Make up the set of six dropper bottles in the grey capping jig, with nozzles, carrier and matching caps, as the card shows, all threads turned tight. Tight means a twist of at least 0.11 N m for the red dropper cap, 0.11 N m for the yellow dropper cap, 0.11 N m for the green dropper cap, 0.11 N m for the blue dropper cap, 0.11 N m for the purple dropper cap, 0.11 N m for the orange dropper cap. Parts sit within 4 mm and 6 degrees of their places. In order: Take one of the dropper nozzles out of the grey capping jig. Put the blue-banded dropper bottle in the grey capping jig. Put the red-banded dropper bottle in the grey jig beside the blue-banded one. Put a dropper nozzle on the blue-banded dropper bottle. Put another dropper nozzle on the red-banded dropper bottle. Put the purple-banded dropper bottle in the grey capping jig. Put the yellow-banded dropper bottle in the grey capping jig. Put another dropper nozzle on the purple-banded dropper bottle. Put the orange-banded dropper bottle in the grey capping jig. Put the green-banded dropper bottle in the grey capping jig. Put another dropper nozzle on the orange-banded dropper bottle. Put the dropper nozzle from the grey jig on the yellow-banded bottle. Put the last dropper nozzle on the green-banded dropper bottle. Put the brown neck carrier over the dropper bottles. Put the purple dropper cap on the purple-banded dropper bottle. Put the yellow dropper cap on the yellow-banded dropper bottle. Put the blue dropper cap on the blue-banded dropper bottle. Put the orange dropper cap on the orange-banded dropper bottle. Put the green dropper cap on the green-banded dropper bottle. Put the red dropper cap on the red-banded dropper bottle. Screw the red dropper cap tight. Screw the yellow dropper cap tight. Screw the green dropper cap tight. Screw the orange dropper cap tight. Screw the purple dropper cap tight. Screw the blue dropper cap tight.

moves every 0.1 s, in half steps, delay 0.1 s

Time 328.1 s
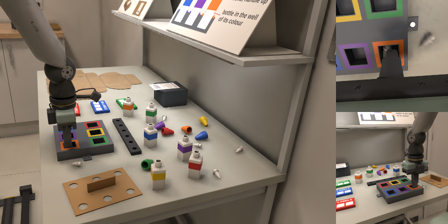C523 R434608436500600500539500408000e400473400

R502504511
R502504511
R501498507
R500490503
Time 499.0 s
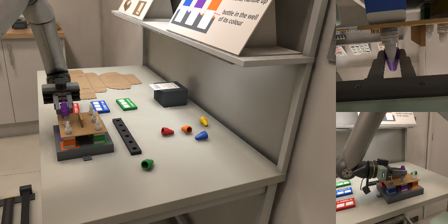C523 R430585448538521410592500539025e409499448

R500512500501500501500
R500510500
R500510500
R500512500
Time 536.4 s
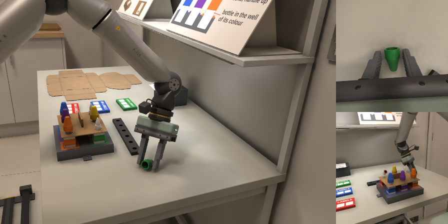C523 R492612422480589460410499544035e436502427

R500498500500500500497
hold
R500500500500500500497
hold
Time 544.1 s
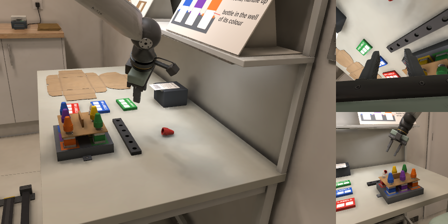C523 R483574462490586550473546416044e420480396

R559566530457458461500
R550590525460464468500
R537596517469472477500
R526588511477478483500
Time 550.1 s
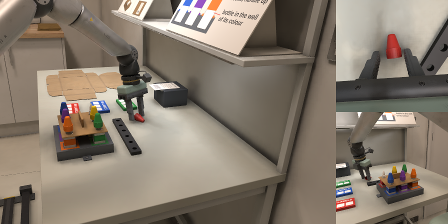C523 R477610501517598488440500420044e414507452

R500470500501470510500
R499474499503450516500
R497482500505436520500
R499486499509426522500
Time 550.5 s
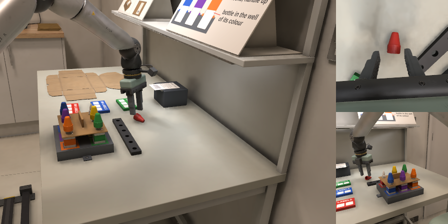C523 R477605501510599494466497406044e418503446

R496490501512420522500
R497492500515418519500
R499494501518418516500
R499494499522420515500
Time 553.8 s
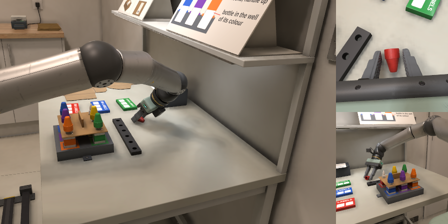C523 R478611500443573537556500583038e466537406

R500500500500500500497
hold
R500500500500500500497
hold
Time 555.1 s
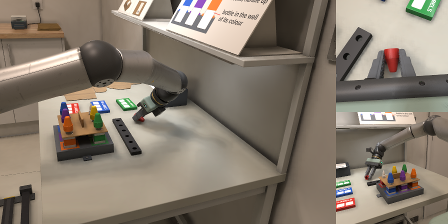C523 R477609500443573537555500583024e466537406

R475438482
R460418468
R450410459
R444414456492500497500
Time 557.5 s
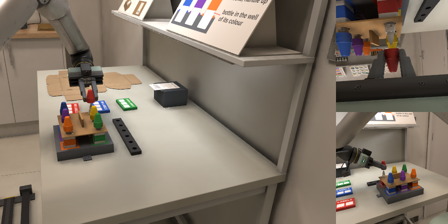C523 R443582470534546418592500539024e416501446

R501500499
hold
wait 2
R500506500
R500510500
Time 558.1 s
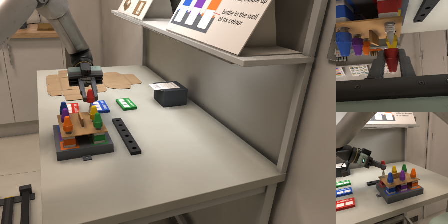C523 R443582470534547418592500539024e416501446

R500512500501500501500
R500512500
R501512501503500500500
R501512501
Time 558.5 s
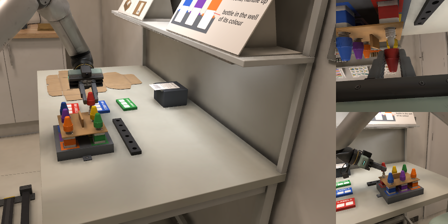C523 R443585470534547419592500539024e416502446

R500510500
R500510500
R500512500
R500512500
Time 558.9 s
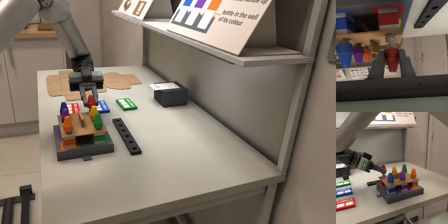C523 R443587470534548419592500539024e417503447

R500510500
R500510500
R500512500
R500512500
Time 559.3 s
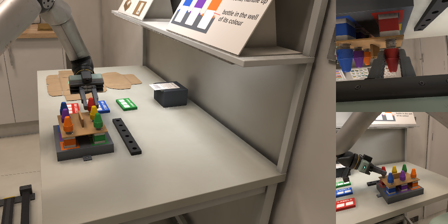C523 R443590470534548419592500539024e417504448

hold
hold
R500502500501500501513
R500500500
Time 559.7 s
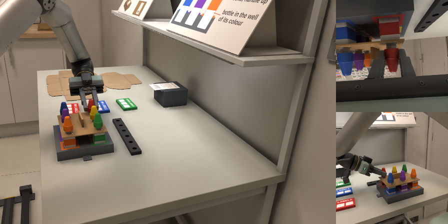C523 R443591470534548419592500539024e417505449

hold
hold
hold
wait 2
R500496500
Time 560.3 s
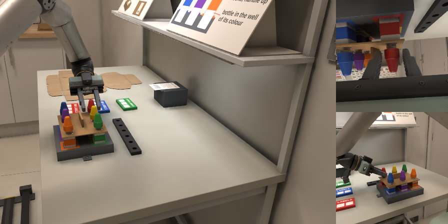C523 R443591470534549419592500539037e417505448

R500482500e501484501
R500466500e501466501
R500456500e500458500
R500452500e499456499
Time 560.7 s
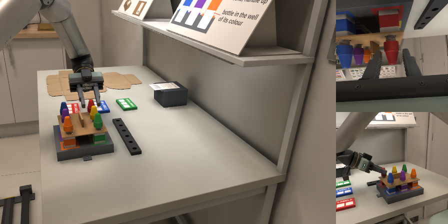C523 R443587470534549419592500539037e417501448

R500454500e499456499
R500464500e501462501
R500480500e503474506
Re501490504
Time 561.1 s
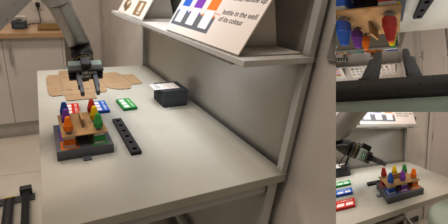C523 R443577471534549419592500539037e417491448

hold
hold
hold
hold
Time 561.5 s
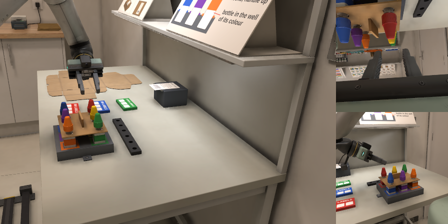C523 R443576470534549419592500539037e417490448

R500500500498494510500
R500500500499486523500
R500500500502476541500
R499500501503466557500
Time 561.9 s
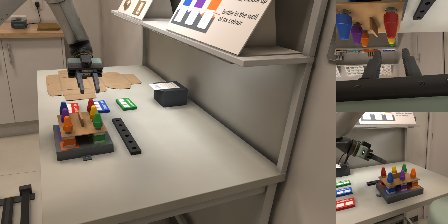C523 R443576470534551421590508543037e418489447

R500500500503456565500
R500502500505448568500
R500500500507442567500
R500500503508438566500e530478441
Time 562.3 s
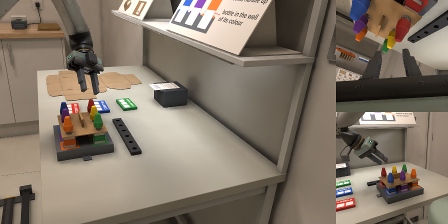C523 R443576471530566431564540566037e423483437

R500502503508436563500
R500502500510434559500
R499502501513430553500
R499506501515426549500
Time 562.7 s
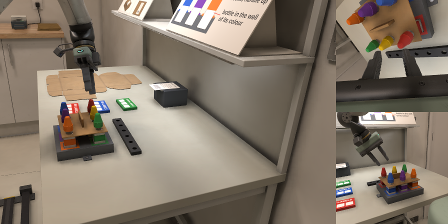C523 R443577471521584451494552585037e429479423

R501508501516424545500
R501510501518422541500e534504434
R499512501519420536500e540512431
R499512501521420532500e540516431
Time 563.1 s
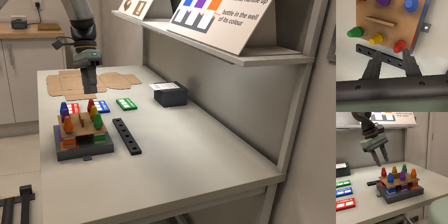C523 R443578471513595472432529567037e435477409

R499514501523422525500e541522433
R500516500523426520500
R501524501518442514500
R500534500512460508500e544544468
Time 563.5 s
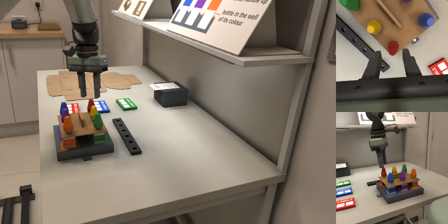C523 R443581472503600493402504517037e444482395

R499542501508478503500e545550481
R500542500e530538497
R500532500
R500520500
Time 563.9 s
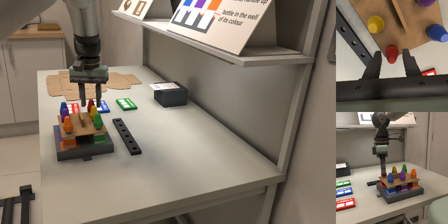C523 R443590472500600500400500498037e453492391

R500510500
hold
hold
hold
R500498500500500500484
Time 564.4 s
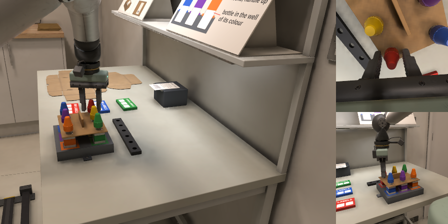C523 R443593472500600500400500498037e453493392

hold
R500500500
hold
R500500500500526500495
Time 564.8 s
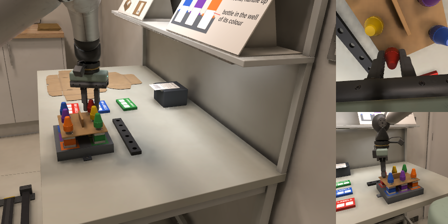C523 R443593472500600500400500498025e453493392

R500500500500572500500
R500500500500604500500
R500500500500614500500
R500500500500614500500
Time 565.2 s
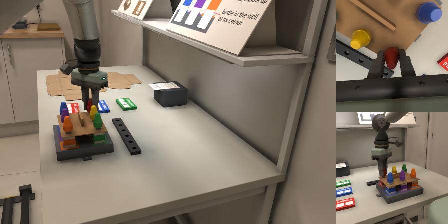C523 R443593472500600500416500555025e449487394

R500500500500614500500
R500500500500614500500e465470524
R500500500500614500500
R500500500500614500500
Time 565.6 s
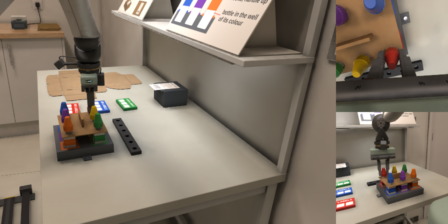C523 R443593472500600500489500599025e440479399

R500500500500614500500
R500500500500614500500
R500500500500614500500
R500500500500612500500
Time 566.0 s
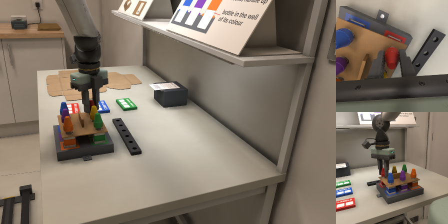C523 R443593472500600500563500578025e431473405

R500500500500612500500
R500500500500614500500
R500500500500614500500e473490521
R500500500500614500500
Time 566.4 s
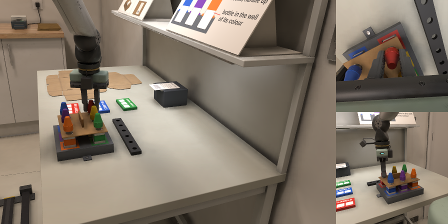C523 R443593472500600500600500490025e423470411

R500500500500614500500
R500500500500614500500
R500500500500614500500
R500500500500614500500
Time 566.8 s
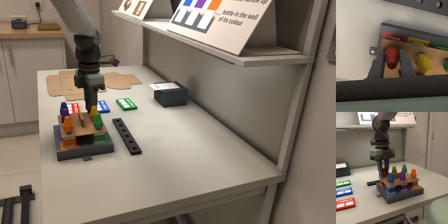C523 R443593472500600500555500417025e417468416

R500500500500614500500
R500500500500614500500
R500500500500614500500
R500500500500612500500e481500515
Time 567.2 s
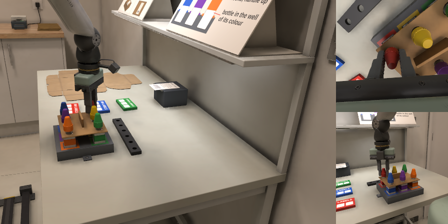C523 R443593472500600500470500405025e411467420

R500500500500614500500
R500500500500614500500
R500500500500614500500
R500500500500614500500
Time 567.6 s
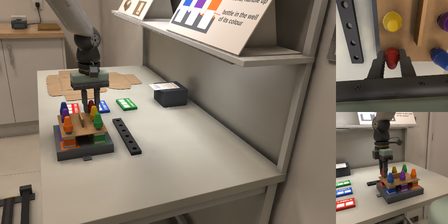C523 R443593472500600500407500462025e406467424

R500502500500614500500
R500500500500588500500
R500500500500540500500
hold
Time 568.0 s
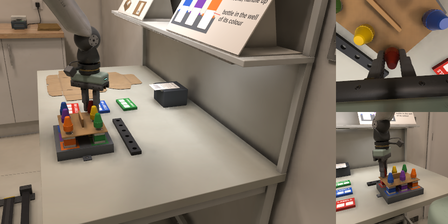C523 R443593472500600501406500533025e401467428

R500500500500500500500
hold
hold
R500500500500500500512
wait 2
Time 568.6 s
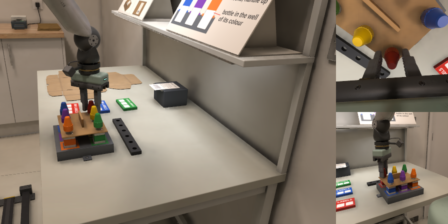C523 R443593472500600500406500534036e401467428

hold
R500500500500474500500
R500500500500426500500
R500500500500396500500
R500500500500388500500
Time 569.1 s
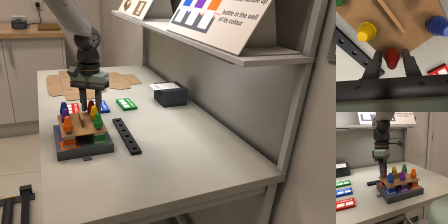C523 R443593472500600500400500508037e402467427

R500500500500386500500e529500476
R500500500500386500500
R500500500500386500500
R499500501500386500500
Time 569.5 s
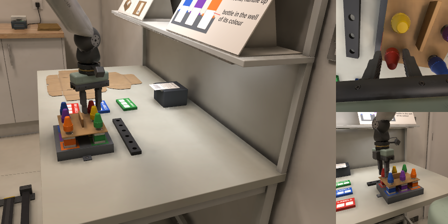C523 R443593472500600500430500428037e408467422

R500500500499386501500
R500500500499386501500
R500500500500386500500
R499500499500386500500
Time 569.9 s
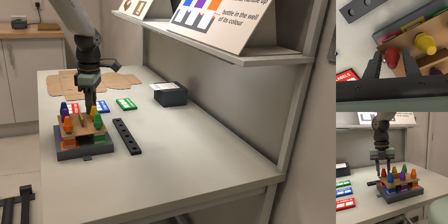C523 R443593472500600499512499401037e413468419

R499500499500386500500
R500502500500386500500e535508476
R500500500500386500500
R501500499499388501500
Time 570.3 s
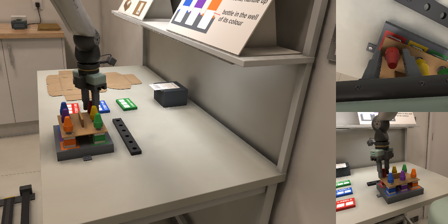C523 R443593472500600500585499447037e420469414

R500500500499388501500
R501500501500386500500
R500500500500386500500
R500500500500386500500
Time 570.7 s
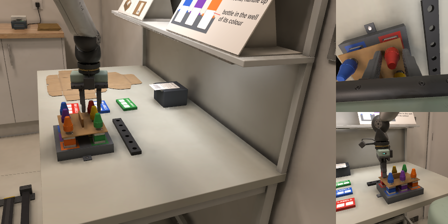C523 R443593472500600500595500532037e427471409

R500502500500386500500
R500502500500388500500
R500500500500386500500e543528469
R500500500501386501500
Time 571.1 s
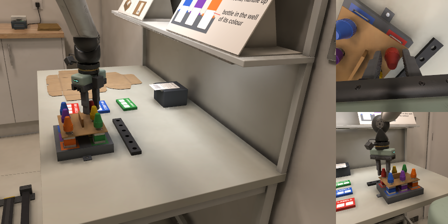C523 R443593472501600500545500589037e434475404

R500500500500386500500
R500500500500386500500
R500500500500386500500
R500502500500388500500
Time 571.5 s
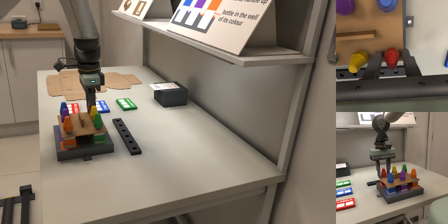C523 R443593472500600500450500586037e444482398

R499502501500386500500
R500500500500386500500e541546476
R501500499500414500500
R500500500500460500500
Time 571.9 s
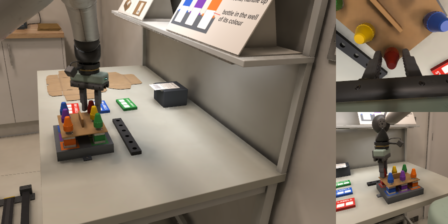C523 R443593472500600500401500516037e452491392

hold
hold
hold
R500500500500500500485
hold
